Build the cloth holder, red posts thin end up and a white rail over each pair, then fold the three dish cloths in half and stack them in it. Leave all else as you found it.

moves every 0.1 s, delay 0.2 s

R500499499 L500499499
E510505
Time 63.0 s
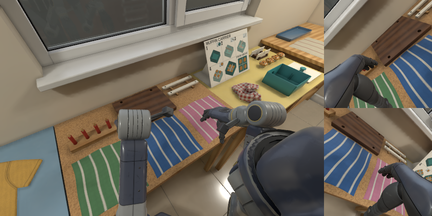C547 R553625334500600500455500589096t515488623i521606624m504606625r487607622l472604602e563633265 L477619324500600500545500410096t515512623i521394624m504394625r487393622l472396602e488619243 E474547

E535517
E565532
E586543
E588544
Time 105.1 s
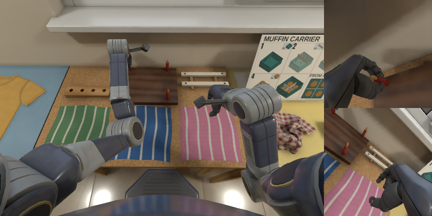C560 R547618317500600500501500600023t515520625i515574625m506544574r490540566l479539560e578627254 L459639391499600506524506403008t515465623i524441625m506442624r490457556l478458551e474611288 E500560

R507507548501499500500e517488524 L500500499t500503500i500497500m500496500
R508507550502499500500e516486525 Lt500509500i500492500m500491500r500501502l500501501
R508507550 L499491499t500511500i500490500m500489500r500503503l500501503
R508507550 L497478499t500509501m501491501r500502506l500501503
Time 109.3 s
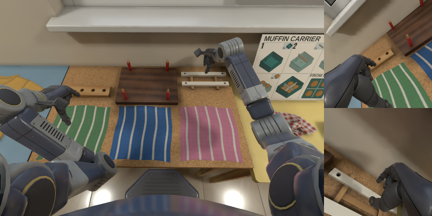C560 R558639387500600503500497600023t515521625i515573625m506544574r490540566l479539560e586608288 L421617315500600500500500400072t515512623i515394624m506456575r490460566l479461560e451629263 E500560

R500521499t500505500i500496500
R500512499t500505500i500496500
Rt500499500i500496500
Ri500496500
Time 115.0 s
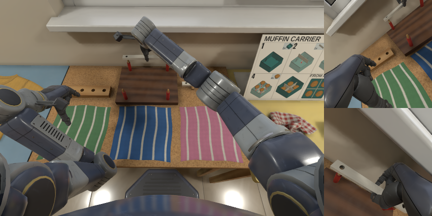C560 R484626392499600503500497600009t515530624i515562625m506545563r490543556l478542551e542587310 L421617315500600500500500400072t515512623i515394624m506456574r490460566l479461560e451629263 E500560

R502509499
R501508499
R501507499
R500504498
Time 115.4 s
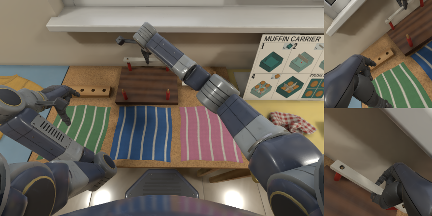C560 R485631392499600503501497600009t515530624i515562625m506545563r490543556l478542551e543589309 L421617315500600500500500400072t515512623i515394624m506456574r490460566l479461560e451629262 E500560

hold
hold
R501499499
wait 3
R501500499t500508498i501492498
Rt500501500i500499500
Rt500499500i500501500
Rt500497500i500502500
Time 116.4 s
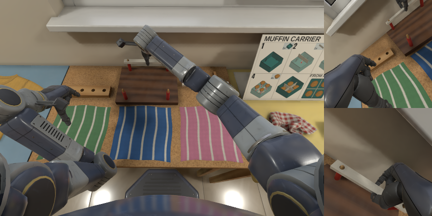C560 R485632392499600503501497600009t515530624i515562625m506545563r490543556l478542551e542589309 L421617315500600500500500400072t515512623i515394624m506456574r490460566l479461560e451629263 E500560

R501499499t500496500i500503500
R501497499t500493500i500508500m500500502r500499502l500499501
R501485499i500509500m500498504r500499504l500499503e502492504
R504474498m500498508r500498507l501497504
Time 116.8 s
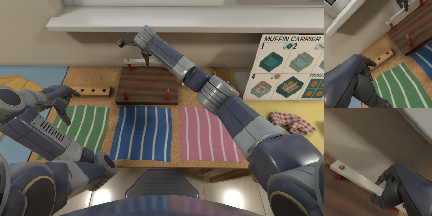C560 R485632392499600503501497600016t515525624i515567625m506545563r490542556l478542551e542589309 L421617315500600500500500400072t515512623i515394624m506456574r490460566l479461560e451629262 E500560

R518474493m500499508r500499506l500499504
R535482488m500500506
R546491485499500500500m500500503r500500502l500500502
R550497483m500500502r500500502
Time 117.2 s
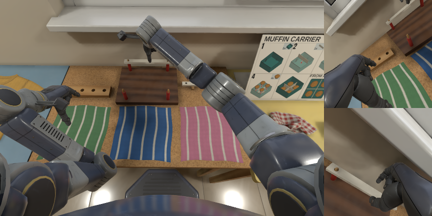C560 R490623390499600503500497600022t515521624i515573625m506543572r490540563l478540555e547588310 L421617315500600500500500400072t515512623i515394624m506456574r490460566l479461560e452629262 E500560

R551499483r500500502l501500502e540518486
R551500483499500499500r500500502e538516484
R550502483l500500502e534516482
R550504483e531516479
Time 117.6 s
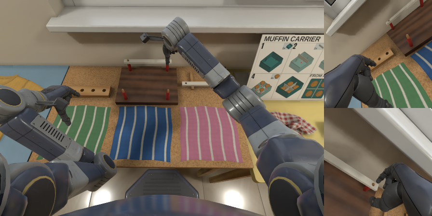C560 R514622382499600502500498600023t514521624i515573625m506543574r490540565l479540558e568599303 L421617315500600500500500400072t515512623i515394624m506456574r490460566l479461560e451629262 E500560

R550507484499500500500e529516476
R549512486l501499501e525516474
R547517487499500499500
R546520488
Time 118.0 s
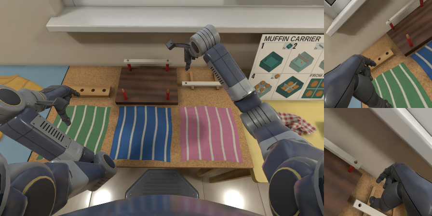C560 R536625376499600502500498600023t514521624i515573625m506543574r490540566l478539559e581606292 L421617315500600500500500400072t515512623i515394624m506456574r490460566l479461560e451629263 E500560

R544521489499500500500
R540520490499500500500
R526519493
R512516496
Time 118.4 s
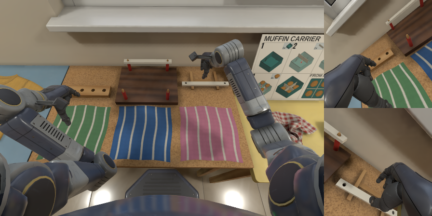C560 R553633372499600501500499600023t515521624i515573625m506543574r490540566l479539560e586612282 L421617315500600500500500400072t515512623i515394624m506456574r490460566l479461560e451629263 E500560

R504509498
hold
hold
hold
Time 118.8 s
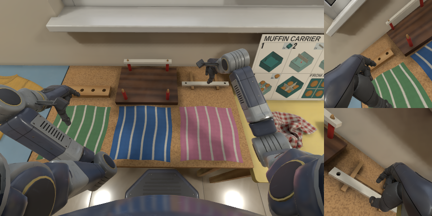C560 R558639370500600500500500600023t515521624i515573625m506543574r490540566l479539560e587615276 L421617315500600500500500400072t515512623i515394624m506456574r490460566l479461560e451629263 E500560

hold
hold
R499499499
hold
R499499499
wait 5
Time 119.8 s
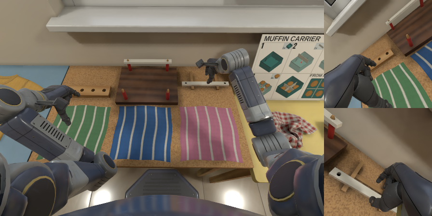C560 R558639370500600500500500600023t515521624i515573625m506543574r490540566l479539560e587615277 L421617315500600500500500400072t515512623i515394624m506456574r490460566l479461560e451629263 E500560

hold
R500511500t501505500i500496500e501500498
R500523500i500495500
R500525499t500505500i499495500
R500519498t500504500i500495500
R500510499t500504500i500495500
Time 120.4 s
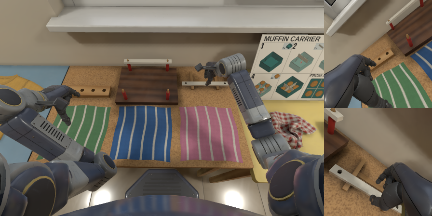C560 R558647371500600500500500600016t515525624i515569626m506543574r490540566l479539560e586617274 L421617315500600500500500400072t515512623i515394624m506456574r490460566l479461560e451629263 E500560

Rt500504500i500494500
Rt500504500i500494500
Rt500504500i501494500
Rt500504499i501495499
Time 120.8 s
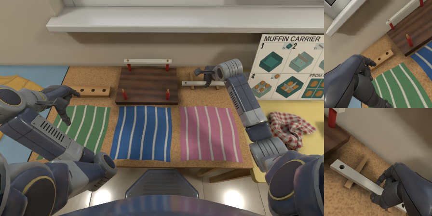C560 R558649370500600500500500600010t515529625i515564626m506543574r490540566l479539560e586618273 L421617315500600500500500400072t515512623i515394624m506456574r490460566l479461560e451629263 E500560

Rt501509497i502491497m500500498r500500498l500501498
Rt501514495i502486494m500500497r500500497l501500497
R500492499t501515495m500500497l501500497
R500480499t501515496i502486496m500500497r500500497l501500497
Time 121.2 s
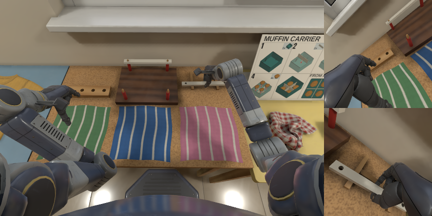C560 R558649371500600500500500600008t515530624i516562626m506544573r490540565l479539558e586618273 L421617315500600500500500400072t515512623i515394624m506456574r490460566l479461560e451629263 E500560

R500466499i502486496m500500497r500500497
R499455499m500500497r500500497l500500498
R493453497m500500497r500500497l500500498e509482520
R483458494
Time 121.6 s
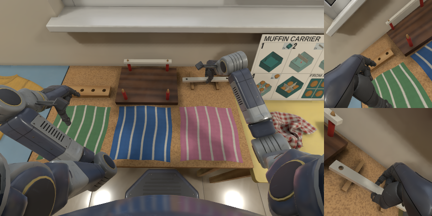C560 R558639370500600500500500600007t515530624i516562626m506544569r490540561l479539555e587616276 L421617315500600500500500400072t515512623i515394624m506456574r490460566l479461560e451629263 E500560

R470471489m500500497r500501497l500501498
R458487485
R452497484t502515496m500500497
R450499483m500501498r499501499l500501499
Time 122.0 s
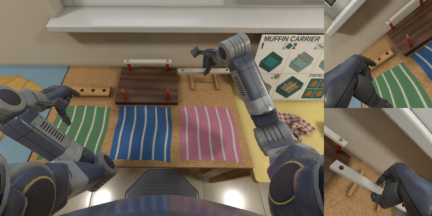C560 R545623366500600500500500600007t515530624i516562626m507544565r490541558l479540552e586610285 L421617315500600500500500400072t515512623i515394624m506456574r490460566l479461560e451629262 E500560

R450499483e482498514
R451500483e481497515
R452500483m500501499r500501499l500501499e477497515
R451500483e474496515
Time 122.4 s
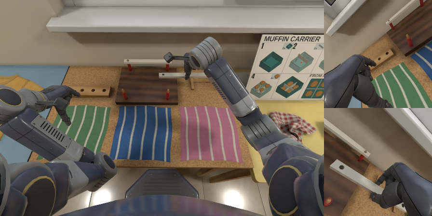C560 R526623360500600500500500600008t515531624i516562626m507545563r490541557l478541552e580610288 L421617315500600500500500400072t515512623i515394624m506456574r490460566l479461560e451629263 E500560

R451500483e472494515
R451500483e470493514
R453501484e469493512
R455501484e469493510
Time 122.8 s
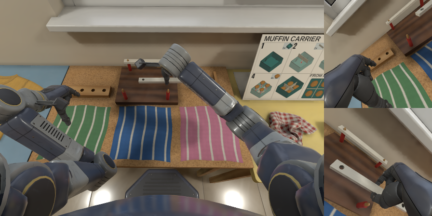C560 R505623353500600500500500600008t515531624i515562626m507546563r490542556l478542551e569609295 L421617315500600500500500400072t515512623i515394624m506456574r490460566l479461560e451629263 E500560

R463502487e474494508
R474502491
R486502494
hold
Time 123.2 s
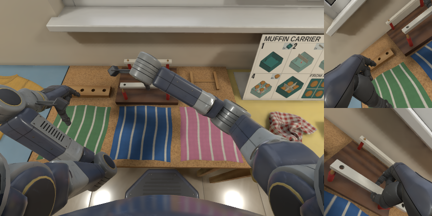C560 R487624347500600500500500600008t515531624i515562626m507546563r490542556l478542551e556606299 L421617315500600500500500400072t515512623i515394624m506456574r490460566l479461560e451629263 E500560

hold
hold
hold
hold
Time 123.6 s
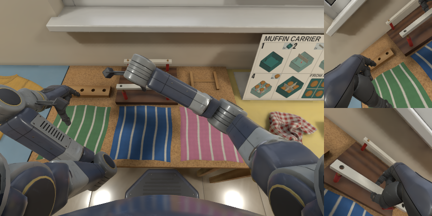C560 R484625346500600500500500600008t515531624i515562626m507546563r490542556l478542551e553605300 L421617315500600500500500400072t515512623i515394624m506456574r490460566l479461560e451629263 E500560

hold
R501500499
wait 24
R501504499500501500500
R502509498
R502511498500501501500
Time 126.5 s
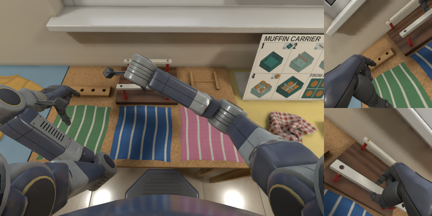C560 R484625346500600500501500600008t515531624i515562626m507546563r490542556l478542551e554606299 L421617315500600500500500400072t515512623i515394624m506456574r490460566l479461560e451629263 E500560

R501510498
R501508499
R501507499
R500504499
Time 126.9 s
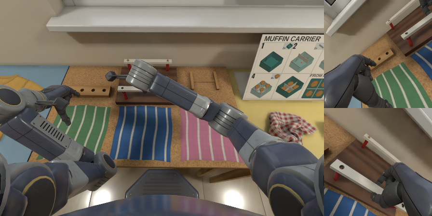C560 R485630346499600500502500600008t515531624i515562626m507546563r490542556l478542551e555608298 L421617315500600500500500400072t515512623i515394624m506456574r490460566l479461560e451629263 E500560

R500501499
hold
hold
hold
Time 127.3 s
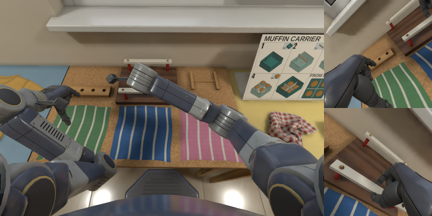C560 R485632346499600500502500600008t515531624i515562626m507546563r490542556l478542551e555609297 L421617315500600500500500400072t515512623i515394624m506456574r490460566l479461560e451629263 E500560

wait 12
R501500499t501508498i501492498 Lt500486502i500507502
Rt500501500i500499500 Lt500482502i500512502
Rt500499500i500501500 Lt500484501i500511501
Rt500497500i500502500 L503500499t500494500i500512500
Rt500497500i500503500 L514503501500501500500t500495500i500509500
R501496499t500493500i500507500m500500502r500499502l500499501 L526506502500501499500t500493500i500504500l500499499
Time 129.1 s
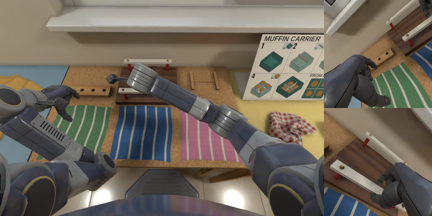C560 R485632346499600500502500600010t515529625i515564626m507546563r490542556l478542551e555609297 L421617315500600500500500400050t515496625i515406626m506456574r490460566l479461560e451629263 E500560

R501485499t500486500i500514500m500499503r500500504l500498504 L535509503t500498500i500502500l500499500
R503475497t500482500i500518500m500498507r500499503l501497504 L539511504500500499500t500497500i500504500
R516478489m500498508r500499506l501499505e510497502 L541511504500501498500t500492500i500510500m500500497r500499498l500500498
R531487480500500501500i500507499m500499507e524508491 L541511504t500499500i500502500m501500500r500499500l500501500
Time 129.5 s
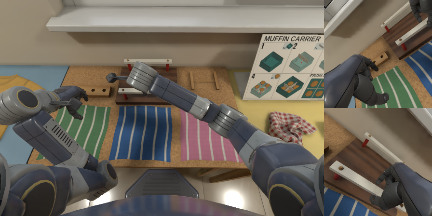C560 R485628346499600500502500600026t515519625i515575626m507545565r490542559l478540553e554607298 L433621317501600500499500400040t515490625i515413626m506456574r490460566l479461559e453631251 E500560

R541496474r500499504l500500503e531518479 L542510504500501499500t500503500i500497500m500500501r500500501
R545502472499501502500m500500502r500500502e532522470 L542510504500501498500
R545506472r500500502l500500502e531524463 L540512504
R544509472499500501500e528524456 L537514503
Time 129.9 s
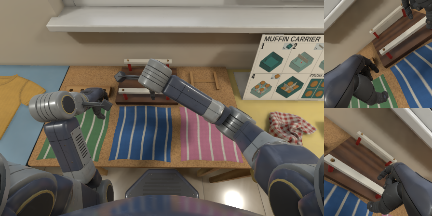C560 R496623338498600500502500600041t515508625i515585625m507543573r490540564l479540557e563611294 L449625319503600499498499400036t516488625i515417626m507456574r490459566l478461559e452631243 E500560

R540515474l501500501e523525447 L532516502500500499500
R535521477500501500500e514524440 L527516501
R524520484 L519514500
R515516489500500500500 L512510499
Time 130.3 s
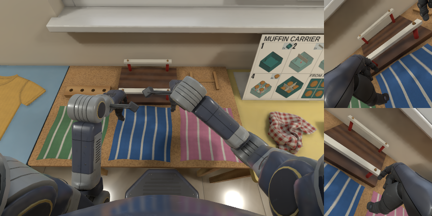C560 R515627327495600499503501600041t515508625i515585625m507543574r490540566l478539559e575622274 L465632320505600499497499400040t515491625i515415626m506456574r490460566l478462560e449631238 E500560

R511515492e486511458 L509509499
R510515493e486508461 L508509499
R510514493e499502472 L509510500
R511513493e517496486 L511511500
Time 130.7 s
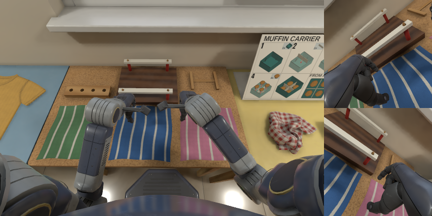C560 R523635322495600500503500600041t515508625i515585625m507543574r490540566l479539559e573629252 L472637321505600499497499400040t515491625i515415626m506456574r490460566l478462560e447631236 E500560

R508510495 L508508499
L503503499
R500501498
hold
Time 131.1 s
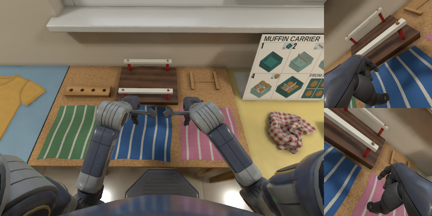C560 R527641320495600500503500600041t515508625i515585625m507543574r490540566l479539559e577628245 L476641321505600499497499400040t515491625i515415626m506456574r490460566l478462560e445631234 E500560

hold
hold
B496506500
B488517500
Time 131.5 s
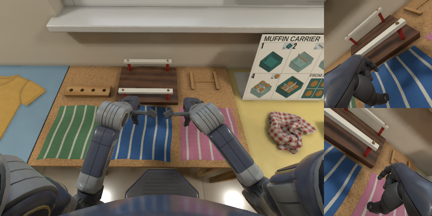C560 R527641319495600500503500600041t515508625i515585625m507543574r490540566l479539559e578628245 L476641321505600499497499400040t515491625i515415626m506456574r490460566l478462560e446631234 E500560

B480529500
L495499496501501499500 B475536500
B475537500
B480529499
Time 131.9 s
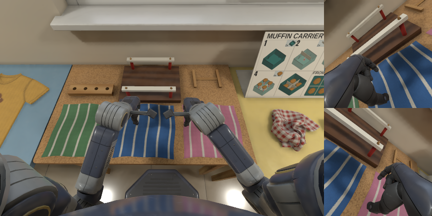C560 R526641319495600500503501600041t515508625i515585625m507543574r490540566l479539559e574628242 L475641320505600499497499400040t515491625i515415626m506456574r490460566l478462560e442631231 E500560

B489516499
hold
hold
L503500501
